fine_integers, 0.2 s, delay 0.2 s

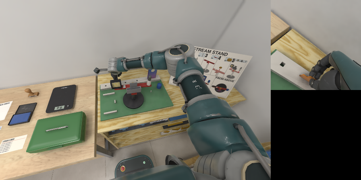R 656 9 79, -7 0 -100, 100 0 -7, 3, tips 15 37 125, 24 54 126, 6 56 125, -10 40 66, -22 39 59. Base. Head -13 53. Camera 127 -19 634, 58 -13 -80, -22 -97 0
65622,944,7913,-21873,-21867,748,258,1531,3734,12469,2383,5378,12562,617,5606,12528,-981,3994,6595,-2171,3912,5943,0,0,0,-2261,9261

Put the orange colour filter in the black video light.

65579,866,10103,-21875,-21868,746,0,1579,4820,12121,2279,4771,12337,625,5061,12322,-981,3994,6395,-2114,3915,5790,4,-6,0,-2250,9262
